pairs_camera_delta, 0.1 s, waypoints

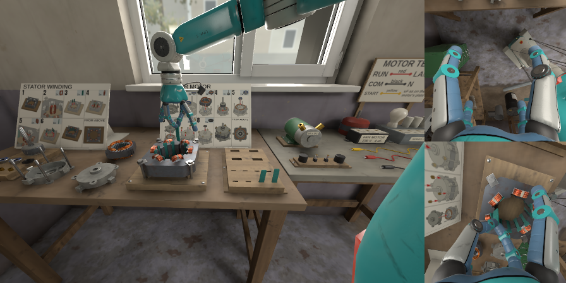R -119 -59 478, 0 89 45, -53 38 -76, 0, tips 0 -4 122, 76 0 122, 0 6 122, -79 0 121. L -382 -154 22, 0 90 44, 75 -29 59, 126, tips 0 73 123, 73 0 123, 0 -73 123, -73 0 123. Head -41 26. Camera 291, 0 -90 -44

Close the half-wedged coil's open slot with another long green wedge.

R: position x=+4 y=+8 z=+8 thumb thumb_x=+0 thumb_y=+24 thumb_z=-20 index index_x=+0 index_y=+0 index_z=+0 middle middle_x=+0 middle_y=-34 middle_z=-32 ring ring_x=+0 ring_y=+0 ring_z=+0 | L: position x=+0 y=+0 z=+0 rotation rx=+0.0 ry=-0.1 rz=-0.1 | head pan=+0.3 tilt=-0.2
